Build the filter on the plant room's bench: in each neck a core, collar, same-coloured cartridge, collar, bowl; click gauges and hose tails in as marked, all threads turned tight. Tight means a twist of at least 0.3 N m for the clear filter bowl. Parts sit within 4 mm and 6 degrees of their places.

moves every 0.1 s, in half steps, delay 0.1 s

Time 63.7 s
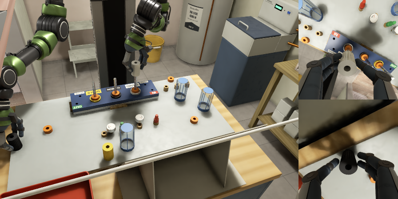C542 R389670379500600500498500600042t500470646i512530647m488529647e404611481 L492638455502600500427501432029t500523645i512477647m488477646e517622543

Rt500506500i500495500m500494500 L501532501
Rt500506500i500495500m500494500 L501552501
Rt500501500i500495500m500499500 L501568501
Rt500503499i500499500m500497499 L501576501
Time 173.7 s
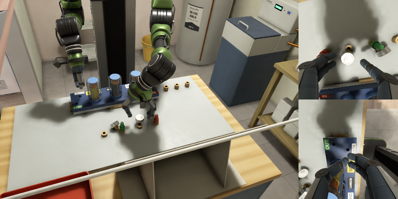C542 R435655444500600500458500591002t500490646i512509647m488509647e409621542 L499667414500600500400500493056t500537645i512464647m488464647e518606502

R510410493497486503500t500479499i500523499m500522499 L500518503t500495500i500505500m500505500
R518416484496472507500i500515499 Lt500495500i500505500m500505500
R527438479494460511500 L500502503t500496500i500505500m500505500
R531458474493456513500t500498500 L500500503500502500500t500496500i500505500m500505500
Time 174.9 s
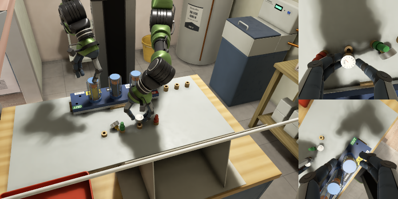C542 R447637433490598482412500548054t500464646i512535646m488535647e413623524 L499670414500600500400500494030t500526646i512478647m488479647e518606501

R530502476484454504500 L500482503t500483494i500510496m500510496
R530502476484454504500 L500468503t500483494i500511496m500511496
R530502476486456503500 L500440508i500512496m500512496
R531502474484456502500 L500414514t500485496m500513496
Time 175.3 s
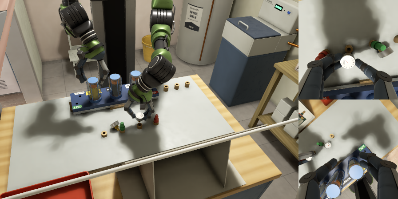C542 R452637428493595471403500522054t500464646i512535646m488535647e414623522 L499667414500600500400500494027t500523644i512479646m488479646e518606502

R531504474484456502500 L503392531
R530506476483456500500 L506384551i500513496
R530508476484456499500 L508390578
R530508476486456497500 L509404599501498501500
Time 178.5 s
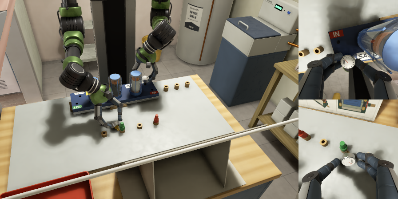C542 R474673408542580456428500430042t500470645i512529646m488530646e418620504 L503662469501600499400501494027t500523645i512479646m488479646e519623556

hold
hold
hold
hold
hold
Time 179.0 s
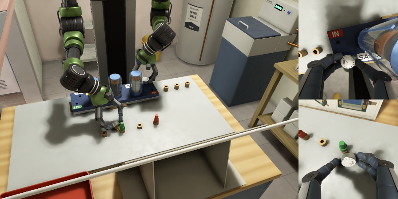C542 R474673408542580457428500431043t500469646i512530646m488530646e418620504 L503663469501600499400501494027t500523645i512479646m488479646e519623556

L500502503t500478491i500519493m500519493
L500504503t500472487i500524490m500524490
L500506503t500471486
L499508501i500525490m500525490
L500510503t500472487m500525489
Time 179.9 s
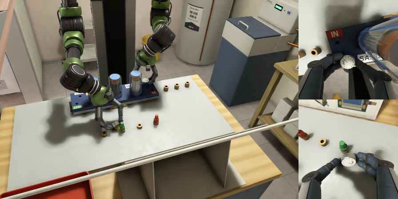C542 R474673408542580456428500431043t500469646i512530646m488530646e418620504 L503665469501600499400501494026t500522644i512479646m488479646e519623556

L501528507
R500500500 L501532507i500524491m500524491
L501534507
L501534507
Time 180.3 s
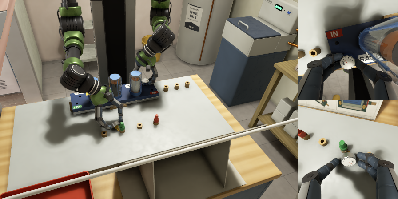C542 R474673408542580456428500431043t500469646i512530646m488530646e418620503 L503666469501600498400501494025t500522643i512479646m488479645e519623557

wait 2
L503524506t500476491i500521493m500521494
L501512504t500479493i500518494m500518495
L501504504t500482494i500517495m500517496
L500498503t500483495i500515496m500515496
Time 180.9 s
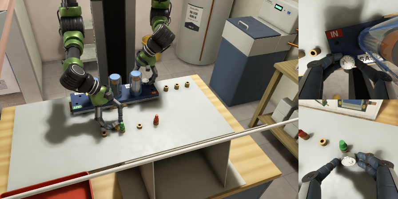C542 R474673408542580456428500431043t500469646i512530646m488530646e418620503 L503666469502600498400502494026t500522643i512479646m488479645e519623556

L500494503t500484495i500514496
L500492503t500484495m500514496
L500492503t500485495i500513496m500513496
hold
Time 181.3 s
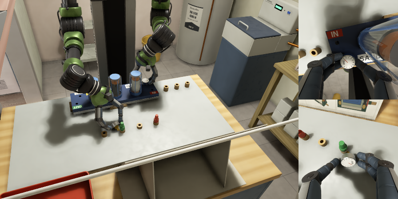C542 R474673408542580457428500431043t500469646i512530646m488530646e418620503 L503665469502600499400501494027t500523644i512479646m488479646e519623556

Li500512496
Lm500512496
hold
Rt500504500i500496500m500496500 Lt500489497i500509498m500509498
Rt500505500i500495500m500495500 L500496503t500496499i500503499m500503499
Rt500505500m500495500 Lt500501500i500499500m500499500
Rt500505500i500495500m500495500 Lt500502500i500498500m500498500
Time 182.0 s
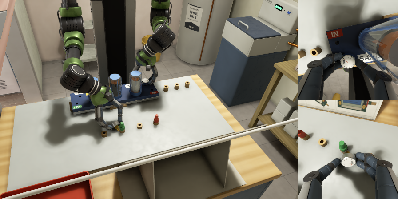C542 R474673408542580457428500431036t500473646i512526646m488527646e418620504 L503665469501600499400501494029t500524645i512478647m488478646e519623556

Rt500505500i500495500m500495500 L500494503t500503500i500497500m500497500
Rt500502500i500495500m500495500 L500486503t500504500i500496500m500496500
Rt500504498i500498499m500498499 L500472503t500507500i500492499m500493500
R499496501t500511496i500494498m500494498 L499446501t500505501i500494500
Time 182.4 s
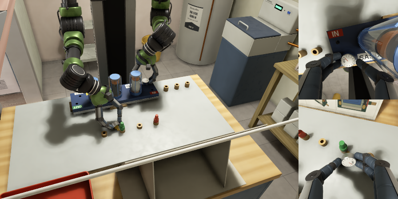C542 R474673408542580456428500431031t500475646i512523647m488523647e418620504 L503663470501600499400501494037t500528645i512474647m488474647e519623556

R497492503t500517494i500489496m500489496 L500420500i500496500
R497480503i500488496m500488496 L501394496497498500500m500498500
R497466503i500487496m500487496 L504382487496494501500
R496438504501504501500 L510396459499486501500
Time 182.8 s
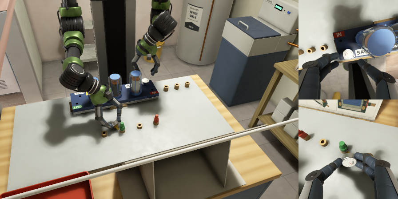C542 R473672408542580457428500431028t500478645i512523646m488523646e418620504 L503649469501600498400501493046t500532646i512469647m488470647e519623553

R493414510504510504500 L517422426503476500500
R485398518510522510500 L523464397503468500500
R478400526516532513500 L526498382503466500500
R472412531518538513500 L526524377501464501500
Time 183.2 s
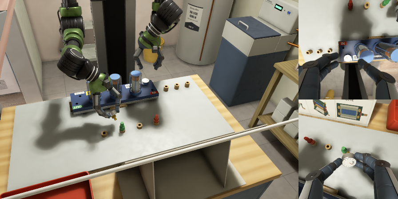C542 R471655410533584457421500439028t500478645i512523646m488523646e417621507 L507638453501600499403501477046t500532646i512469647m488469647e520621535

R469428534520542511500 L526534377500466500500
R469444534523542511500 L526540377499466501500
R469454534523542511500 L526546380499468501500
R469462531523542508500 L526558385499470501500
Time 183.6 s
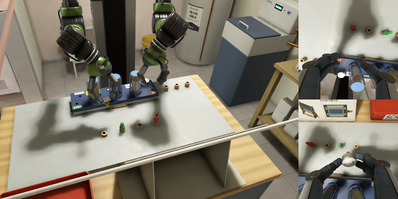C542 R466645415519590460410500457028t500478645i512523646m488523646e417621509 L511643434500600501408500460046t500532646i512469647m488469647e521617524

R469468531523542508500 L523568397497472500500
R469472531524542507500 L518574422497478500500
R469474531524542504500 L512572448497486500500
R468476533524542504500 L507560473
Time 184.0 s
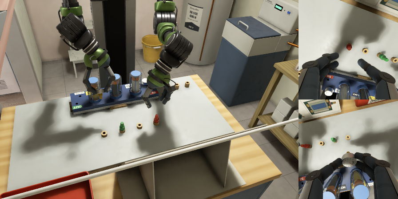C542 R460640420506595470402500481028t500478645i512523646m488523646e417621510 L515654417499600501416500446046t500532646i512469647m488469647e523612512

R466480531524542501500 L503542489
R466482531524542501500 L500522497497498500500
R468484530524542498500
R468484530523542497500
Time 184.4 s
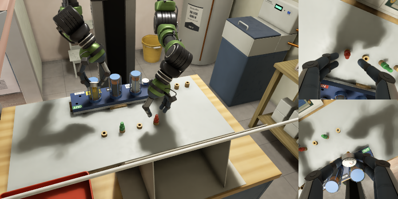C542 R454637426499599484400500506028t500478645i512523646m488523646e417621510 L515661414499600500417500444046t500532646i512469647m488469647e523611510

R468484530524542496500 L500500503499500499500
R468486530523542494500
R466486531524542493500
R466486531523542491500
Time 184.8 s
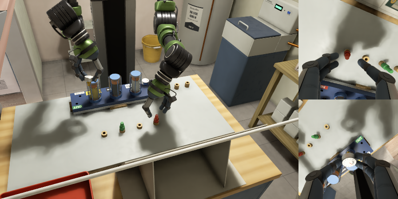C542 R449635431500600498405500531028t500478645i512523646m488523646e416622510 L516661414500600500417500444046t500532646i512469647m488469647e523612511

R466486531521542490500
R466488531520542489500
R468492530520542489500
R465498530518544487500
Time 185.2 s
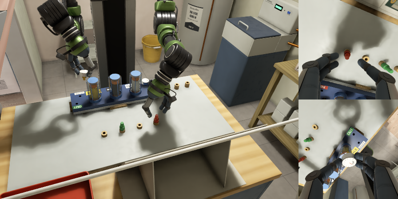C542 R443633436507599510416500554028t500478645i512523646m488523646e414622513 L515661414500600500417500444046t500532646i512469647m488469647e523612511

R465504530518544484500
R466516531515542484500
R468534530515540484500
R473566527513534487500
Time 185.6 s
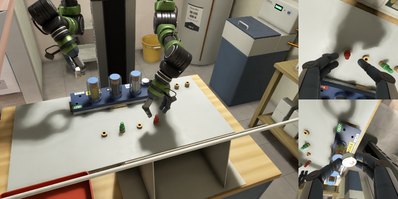C542 R437634441520596518433500574028t500478645i512523646m488523646e413623518 L515662414500600500417500444046t500532646i512469647m488469647e523612511

R480596520510526490500
R489606514
R494598509501506499500
R499574504
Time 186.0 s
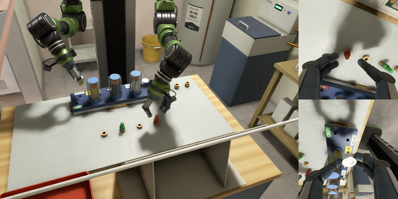C542 R434650444528594520444499583028t500478645i512523646m488523646e413623529 L515661414500600500417500444046t500532646i512469647m488469647e523612511

R500550503
hold
hold
R499500501
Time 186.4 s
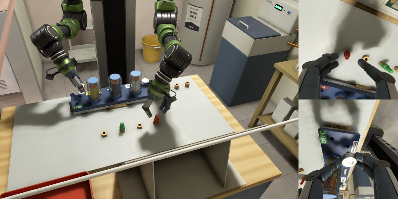C542 R434658444528594520444499583028t500478645i512523646m488523646e413623533 L515662414500600500417500444046t500532646i512469647m488469647e523612511

hold
hold
R501498501
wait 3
R496502499501502501500
R491506494503502503500
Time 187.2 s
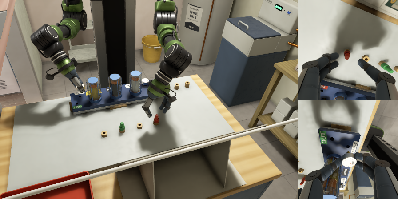C542 R434658444528594519444499583028t500478645i512523646m488523646e413623533 L515661414500600500417500444046t500532646i512469647m488469647e523612511

R491510492504500504500
R493512493504500504500
R496514499
R497514500
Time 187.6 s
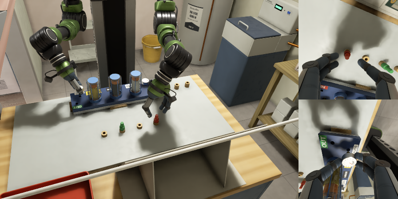C542 R432660442526594522444496583028t500478645i512523646m488523646e413623530 L515662414500600500417500444046t500532646i512469647m488469647e523612511

R499512501
R500512503
R500514503
R500514503
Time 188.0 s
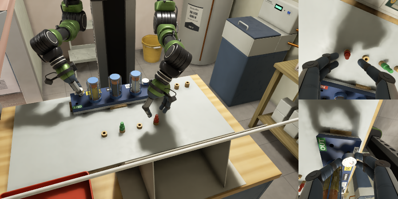C542 R432663442526594522445496583028t500478645i512523646m488523646e413623530 L515661414500600500417500444046t500532646i512469647m488469647e523612511

hold
R501504501
hold
hold
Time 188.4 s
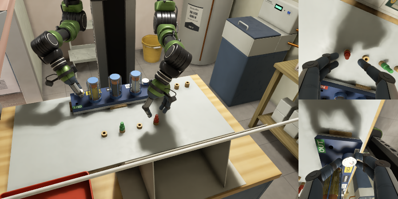C542 R432664442525594522445496583028t500478645i512523646m488523646e413623531 L515662414500600500417500444046t500532646i512469647m488469647e523612511

hold
R500498503497502506500t500507498i500493498m500493498
R501498504493502510500t500501500i500499500m500499500
R501498504489504514500t500499500i500502500m500502500
R503498506486506517500t500498500i500503500m500503500
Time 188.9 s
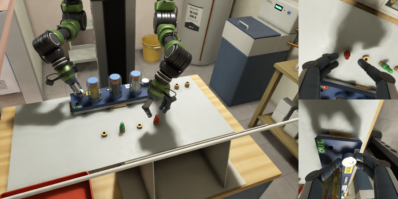C542 R432664442522596520445496584030t500476645i512524647m488524647e413623532 L515662414500600500417500444046t500532646i512469647m488469647e523612511

R503498506482508521500t500497500i500503500m500503500
R503498506480510526500
R503498506480510523500t500498500i500501500m500501500
R503498506483508520500t500498500
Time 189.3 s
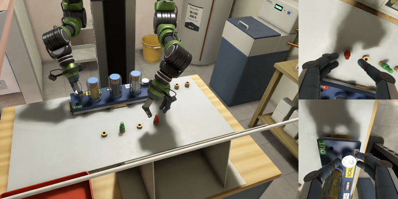C542 R432664443510599509450498587036t500474645i512527647m488527647e412622538 L515661414500600500417500444046t500532646i512469647m488469647e523612511

R501498504487506516500
R501500504490504513500
hold
R500500503496502504500
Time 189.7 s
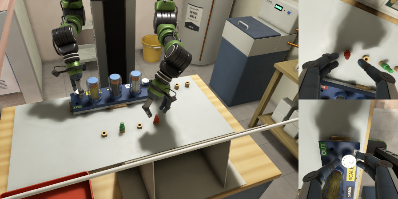C542 R433664443501600501453500588038t500472645i512527647m488527647e410621542 L515661414500600500417500444046t500532646i512469647m488469647e523612511

hold
hold
R500498503
Rt500504500i500496500m500496500
Ri500495500m500495500
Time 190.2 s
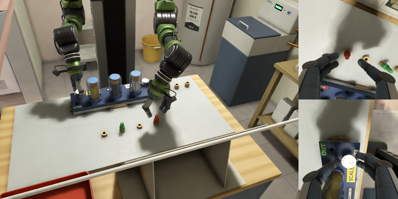C542 R432664443500600500454500589038t500472645i512527647m488527647e409621543 L515661414500600500417500444046t500532646i512469647m488469647e523612511

Rt500504500i500495500
Rt500504500i500495500m500495500
Rt500501500i500499500m500499500
Rt500512496i500491497m500491497
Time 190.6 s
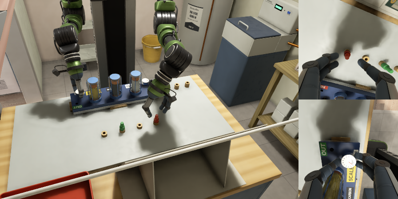C542 R432664443500600500454500589031t500475645i512523647m488523647e409621543 L515661414500600500417500444046t500532646i512469647m488469647e523612511

Rt500523490i500482493m500482493
Rt500530485i500476490m500476490
hold
Rt500528487i500476490m500476491
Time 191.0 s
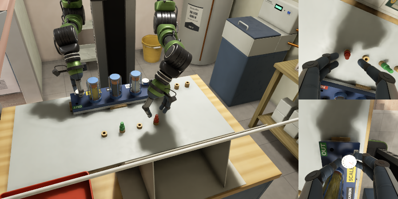C542 R432664443500600500454500589026t500478644i512522646m488522646e409621543 L515662414500600500417500444046t500532646i512469647m488469647e523612511

R500500503t500527488
R500504503i500475490
R499510504
R499514504
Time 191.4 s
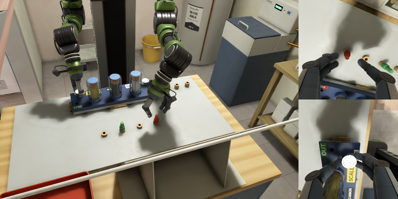C542 R432665443500600500454500589026t500479644i512522646m488522646e409621543 L515661414500600500417500444046t500532646i512469647m488469647e523612511

R497520506
R499526507
R499530507
R497534509t500528487i500477491
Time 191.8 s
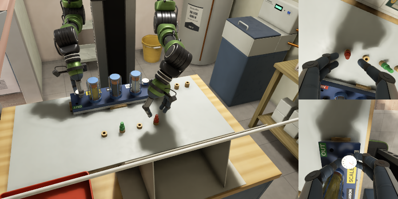C542 R432665443500600499454501589026t500478644i512521646m488521646e409621543 L516661415500600500417500444046t500532646i512469647m488469647e523611511

R497538509
hold
hold
hold
R499524507t500523491i500480494m500481494
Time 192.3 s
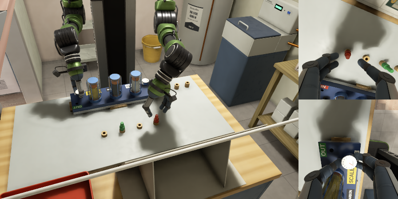C542 R432666443500600498454502589025t500479643i512521645m488521645e409621544 L516661415500600499417499444046t500532646i512469647m488469647e523611510

R497514506t500520493i500483496m500483495
R499504504t500518494i500485496m500485496
R500498503t500517495i500486497m500487496
R500494503t500516495i500487497m500487496
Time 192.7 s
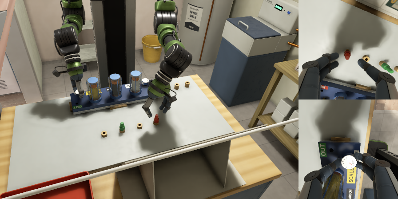C542 R432665443500600500454500589026t500478643i512521645m488521646e409621543 L516662414500600500417500444046t500532646i512469647m488469647e523612510

R500492503t500515496m500488497
R500492503i500488497
Rm500489497
Rt500515495
R500494503
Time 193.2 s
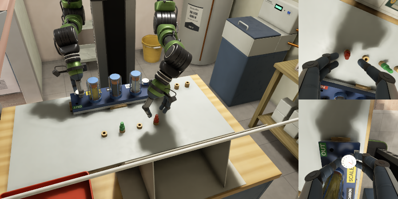C542 R432665443500600500454500589027t500477644i512521646m488521646e409621543 L515661414500600500417500444046t500532646i512469647m488469647e523612511

hold
Ri500489497
hold
Rt500507498i500494499m500495499 L500508503t500495500i500505500m500505500
R500496503t500499500i500499500m500499500 L500524503
Rt500499500i500501500m500501500 L499538501t500495500i500505500m500505500
R500496503t500498500i500503500m500503500 L499540501t500495500i500505500m500505500
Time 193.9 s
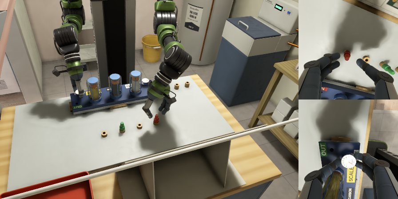C542 R432665443500600500454500589030t500475645i512522647m488522647e409621543 L515664414500600500417500444038t500528646i512473647m488473647e523612511

R500490503t500497500i500504500m500504500 L499532501t500495500i500505500m500505500
R500480503t500493500i500507500m500508500 L501518501500500500500t500495500i500505500m500505500
R500458503i500506500 Lt500495500i500505500m500505500
R499430501 Lt500495500i500505500m500505500
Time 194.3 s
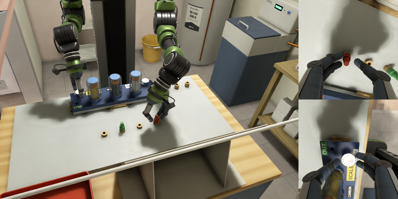C542 R432662443500600500454500589040t500470645i512528647m488528647e409621543 L515669414500600500417500444026t500522646i512479647m488479647e523612511

R507404493500496500500i500502500 L500498503t500495500i500505500m500505500
R521390481500488500500 Lt500495500i500505500m500505500
R545398460500478500500i500501500 Lt500495500i500505500m500505500
R568424437500468500500 Lt500495500i500505500m500505500
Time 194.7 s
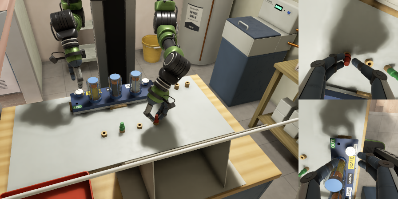C542 R434647441500600499451501587046t500468645i512530647m488531647e410622538 L515669414500600500417500444015t500516646i512484647m488484647e523612511

R586452419501462499500 Lt500495500i500505500m500505500
R597474410501460499500t500500501 Lt500495500i500506500m500505500
R600486407500458500500 Lt500499500i500506500m500505500
R601490409500460500500 Lt500497498i500503498m500503498
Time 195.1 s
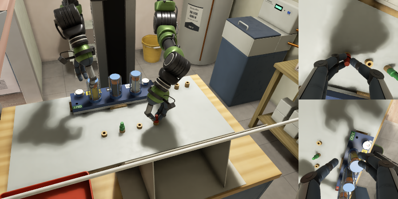C542 R449639427500600500433500574046t500467645i512531647m488531647e415622517 L515669414500600500417500444007t500512646i512488648m488488647e523612511

R598492409500462500500 Lt500494497i500505497m500505497
R597492410499464499500 Lt500493497i500505497m500505497
R590498417499466499500 L499498501
R577506427499472499500 L499494501
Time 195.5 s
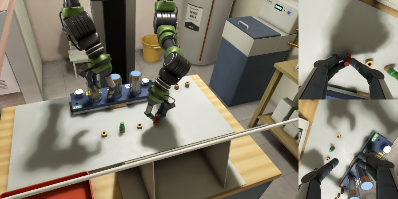C542 R468637410500600501416499555046t500468646i512531647m488531647e425616493 L515669414500600500417500444006t500511645i512488647m488488647e523612511

R558514447499480499500 L499488501
R535520467499488499500 L499480501
R518518487 L497468514500498500500
R506510497 L496454533500492500500
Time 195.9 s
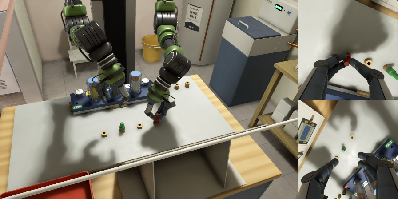C542 R476640402500600500411500547046t500468646i512531647m488531647e429613486 L516667414500600500417500444006t500511645i512488647m488488647e523612511

L492452562500482500500
L489462593500472500500
L488476615500466500500
L488484626500462500500
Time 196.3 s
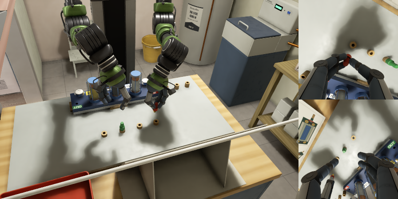C542 R476641402500600500411500546046t500468646i512531647m488531647e429612486 L514660425500600500424500435005t500510645i512488647m488488647e521616520

L487488627500462500500
L487490625501464501500
L487492613501468501500
L491494598503472500500
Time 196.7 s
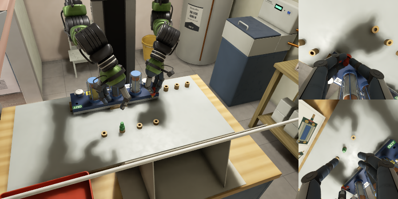C542 R476641402500600500411500546046t500468646i512531647m488531647e429612486 L512658447500600500440499420005t500510645i512488647m488488647e519622543

L492494574501478499500
L493496552501486499500
L497498531500492500500
L499498516
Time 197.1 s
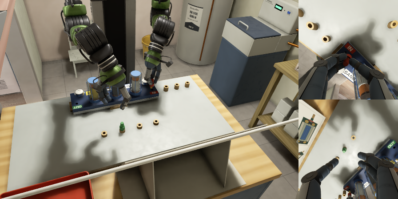C542 R476641402500600500411500546046t500468646i512531647m488531647e429612486 L510657459500600500450500413005t500510645i512488647m488488647e519623557

hold
hold
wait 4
R501500501500496500500t500506500i500495500m500494500 L499500501503500497500
R504504501500492500500 L500502500507500496500
